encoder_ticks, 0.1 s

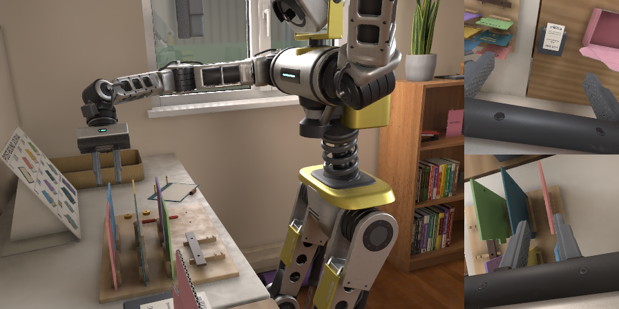R joints 87 13 -90 58 -66 66 -52, 558 37 225, -2 56 -83, 100 2 -1, 30. L joints -22 141 50 83 -44 107 -148, 391 266 527, 0 0 -100, 0 100 0, 110. Torso joints 449. Base. Camera 494 909 504, -24 -93 -27, -97 26 -4
3039,2193,1029,2706,1299,2800,1458,30,1793,3649,2614,2994,1544,3260,367,110,449,0,0,2048

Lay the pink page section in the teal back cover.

3038,2130,1037,2637,1300,2797,1452,30,1793,3650,2614,2994,1544,3260,367,110,449,0,0,2048
